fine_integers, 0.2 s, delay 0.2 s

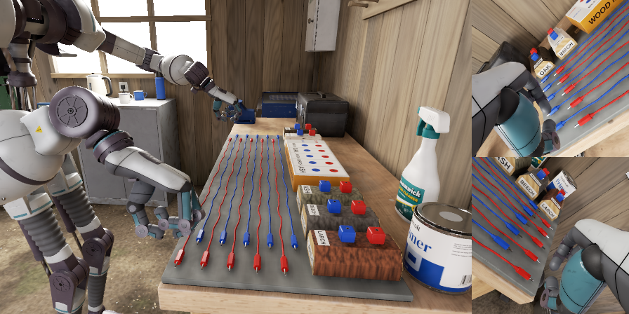R 592 -478 78, 8 -27 -96, 100 0 8, 3, tips 24 41 133, 27 75 135, 8 54 93. L 597 391 101, 8 24 -97, -100 0 -8, 3, tips 24 -41 133, 27 -75 135, 8 -55 93. Base. Camera 749 -879 377, -9 94 -33, 100 9 0
59189,-47751,7813,20545,20315,-1937,336,2426,4099,13307,2681,7506,13509,848,5443,9270,59711,39060,10120,-20657,20459,1633,341,2403,-4108,13342,2669,-7511,13519,824,-5466,9258,0,0,0

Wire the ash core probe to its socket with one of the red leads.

59167,-47743,7779,20545,20316,-1947,342,2435,4123,13284,2676,7501,13510,843,5446,9209,59605,39234,8082,-20550,20344,1705,335,2396,-4118,13347,2654,-7535,13547,821,-5472,9254,-2,4,-2
